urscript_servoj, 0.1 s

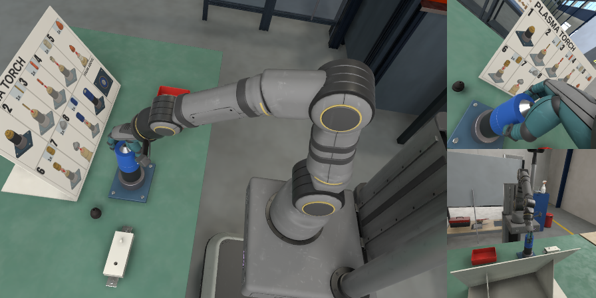R joints 2 5 -7 121 -17 19 26, 488 -70 141, 0 2 -100, 94 -34 -1, 45, tips 14 12 104, 17 69 105, 3 69 105. Torso joints 565. Base. Camera 303 345 815, -5 -57 -82, -99 -9 12
servoj([0.0367, 0.0888, -0.1182, 2.1073, -0.2927, 0.3303, 0.4503])
rq_move(113)
set_thumb([0.014, 0.012, 0.104])
set_index([0.017, 0.069, 0.105])
set_middle([0.003, 0.069, 0.105])
set_torso([0.565])
set_base([0.000, 0.000, 0.0000])

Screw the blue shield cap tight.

servoj([-0.3675, 0.1625, -0.4064, 2.0328, -0.6972, 0.5896, 1.2841])
rq_move(161)
set_thumb([0.017, 0.042, 0.096])
set_index([0.016, 0.048, 0.101])
set_middle([0.004, 0.056, 0.102])
